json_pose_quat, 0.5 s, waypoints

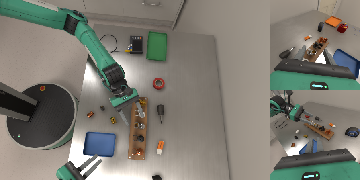R 662 -141 178, 45 73 -52, 86 -52 1, 12. L 754 51 123, 61 -59 -53, -72 -69 -5, 64. Camera 746 -71 820, -3 33 -94, 96 26 6
{"right": {"position": [0.662, -0.141, 0.178], "rotation": [0.239, -0.758, -0.429, -0.429], "gripper": 0.012}, "left": {"position": [0.754, 0.051, 0.123], "rotation": [0.169, 0.798, -0.356, 0.456], "gripper": 0.064}}

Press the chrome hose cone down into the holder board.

{"right": {"position": [0.662, -0.140, 0.178], "rotation": [0.240, -0.758, -0.429, -0.429]}, "left": {"position": [0.714, 0.094, 0.155], "rotation": [0.169, 0.798, -0.357, 0.455], "gripper": 0.066}}
